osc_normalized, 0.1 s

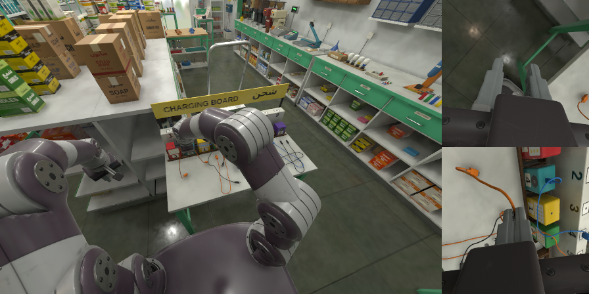R 513 5 249, 46 8 -89, 89 3 46, 2. L 460 323 233, 26 18 -95, 56 -83 -1, 31. Base. Camera 17 -22 775, 64 -19 -74, -29 -96 0

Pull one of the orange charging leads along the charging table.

[0.000, -0.001, 0.030, -0.007, -0.029, 0.030, 0.99, 0.000, 0.000, 0.000, 0.000, 0.000, 0.000, 0.34, 0.000, 0.000, 0.000]
